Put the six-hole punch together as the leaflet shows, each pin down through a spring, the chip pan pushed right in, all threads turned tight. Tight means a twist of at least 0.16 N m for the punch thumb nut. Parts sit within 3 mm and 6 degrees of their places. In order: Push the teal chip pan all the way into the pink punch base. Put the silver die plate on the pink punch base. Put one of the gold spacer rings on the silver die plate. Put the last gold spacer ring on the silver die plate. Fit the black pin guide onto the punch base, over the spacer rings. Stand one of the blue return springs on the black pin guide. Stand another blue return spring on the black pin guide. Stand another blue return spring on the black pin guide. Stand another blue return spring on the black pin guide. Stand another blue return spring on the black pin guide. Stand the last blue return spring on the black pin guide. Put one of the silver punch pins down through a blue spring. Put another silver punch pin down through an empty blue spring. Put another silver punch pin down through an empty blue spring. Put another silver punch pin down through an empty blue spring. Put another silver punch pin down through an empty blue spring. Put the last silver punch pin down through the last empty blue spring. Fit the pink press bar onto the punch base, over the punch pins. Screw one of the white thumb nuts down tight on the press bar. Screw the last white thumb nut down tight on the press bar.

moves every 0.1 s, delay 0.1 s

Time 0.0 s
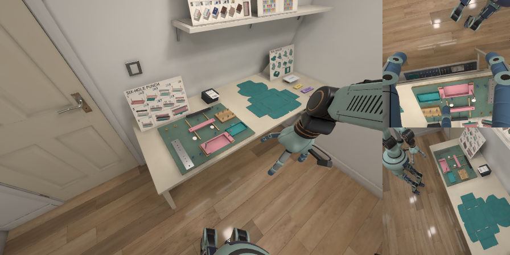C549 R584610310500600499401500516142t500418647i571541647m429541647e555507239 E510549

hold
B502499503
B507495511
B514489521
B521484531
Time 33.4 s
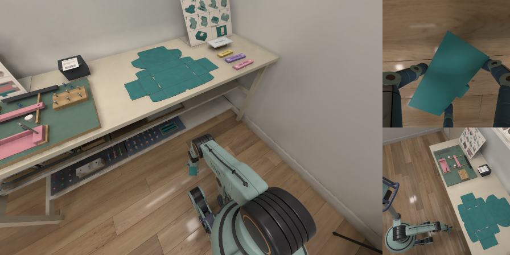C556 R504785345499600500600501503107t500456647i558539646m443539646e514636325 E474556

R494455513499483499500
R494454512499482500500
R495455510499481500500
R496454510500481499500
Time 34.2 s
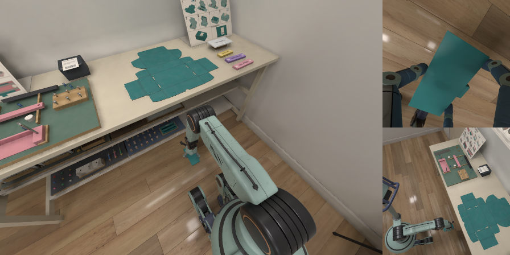C556 R500745354500600501583500556107t500456647i558539646m443539646e510596333 E474556

R498457504499481499500
R499457502499481500500
R500458500500482500500
R500457499500482500500
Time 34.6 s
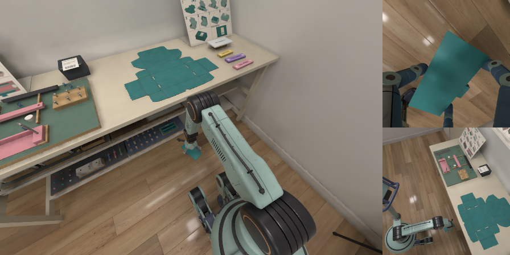C556 R499726355500600500564500577107t500456647i558539646m443539646e511578331 E474556

R501458498499482500500
R502457497499481499500
R502459495499482499500
R502459494500482500500
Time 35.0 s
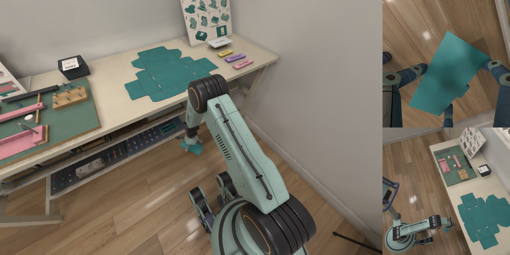C556 R500707354500600500539500592107t500456647i558539646m443539646e514560326 E474556

R503458493500482500500
R504459493499482499500
R503459493499481499500
R503458494500481500500
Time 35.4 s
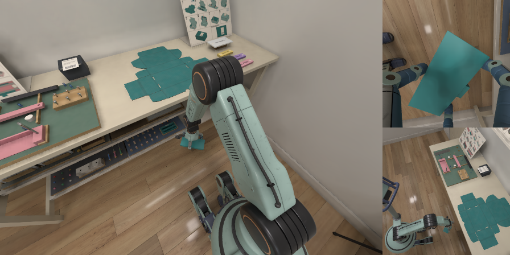C556 R501688351500600500512500599107t500456647i558539646m443539646e517544318 E474556

R503459493500482500500
R503460493499482500500
R503461493499482499500
R504461493499481499500
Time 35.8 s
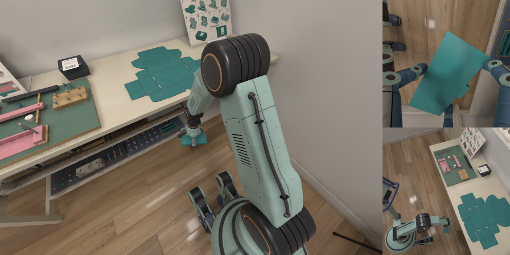C556 R502670348500600500483500599107t500456647i558539646m443539646e522530308 E474556

R503462493499482500500
R503462493500482500500
R503462493500481500500
R503463493499481500500
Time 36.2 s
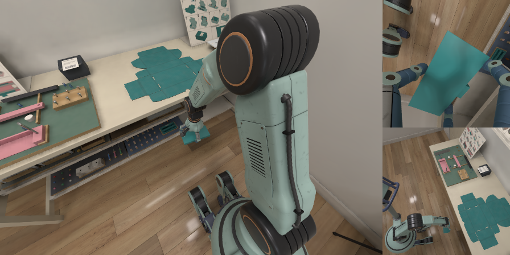C556 R504653345500600501456499590107t500456647i558539646m443539646e528519296 E474556

R504463493499482499500
R504465493500482499500
R503467494500483500500
R502470494500485500500
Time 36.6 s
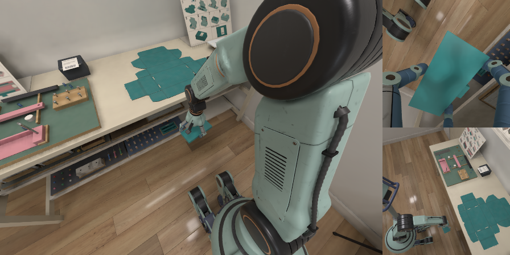C556 R506637342500600500433500574107t500456647i558539646m443539646e533512285 E474556

R502476495499487500500
R502483497499491500500
R501492499500496499500
R500498500
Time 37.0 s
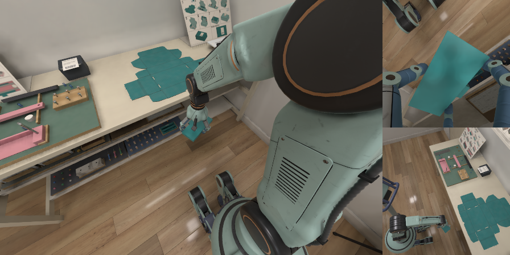C556 R507628340500600500421500562107t500456647i558539646m443539646e536509280 E474556

hold
R500500500
hold
R500498500
R500493500e501494499
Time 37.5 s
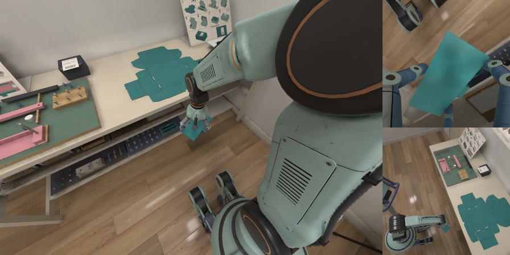C556 R507628340501600500421500561107t500456647i558539646m443539646e536509280 E474556

R500487499e501489498
R500482499e501484497
R500478499e502482497
R500473500e503479495
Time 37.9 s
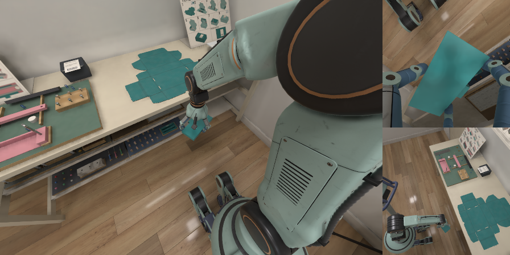C556 R506626341501600500421500561107t500456647i558539646m443539646e536508279 E474556

R500474500500500501500e502479496
R500479500e501480499
R500480500e500480500
R500480500e500480500
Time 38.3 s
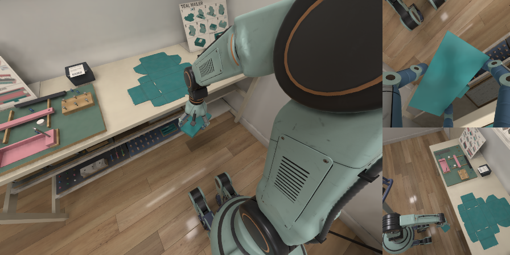C556 R505625344500600500421500562107t500456647i558539646m443539646e535509281 E474556

R500480501e500479500
R500480501e500480500
R500480500e500480500
R500482500e500480501
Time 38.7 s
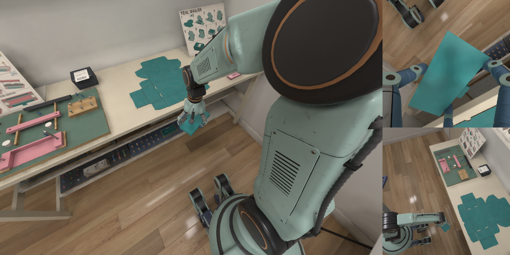C556 R503626347500600500421500561107t500456647i558539646m443539646e534509284 E474556

R500481501e500480501
R500480501e500480500
R500480500e500480500
R500480500e500480500
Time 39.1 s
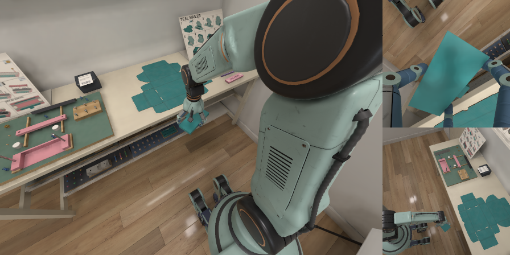C556 R502627349500600500421500561107t500456647i558539646m443539646e533510287 E474556

R499480500e500480500
R500481500e500481500
R500481501e500481500
R500480501e500481500
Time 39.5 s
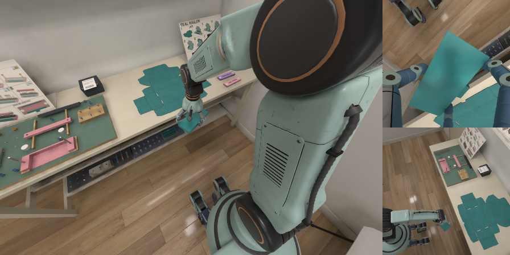C556 R501627350500600500421500561107t500456647i558539646m443539646e532510288 E474556

R500480500e500481500
R500481500e500481500
R500483500e499481501
R500488500e498482504
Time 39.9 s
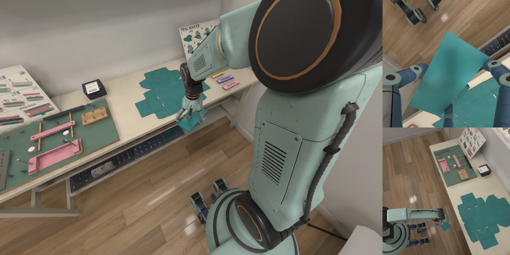C556 R501626351500600500421500561107t500456647i558539646m443539646e532510289 E474556

R500492500e498488503
hold
R500500499
R500499499
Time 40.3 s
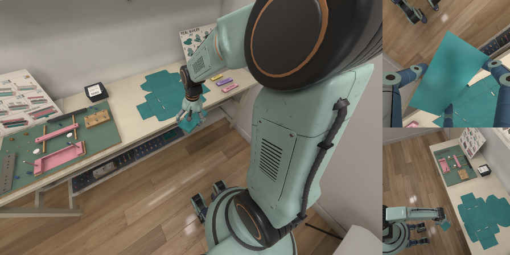C556 R501628351500600500421500561107t500456647i558539646m443539646e531512290 E474556

hold
hold
B501500500
B501501500
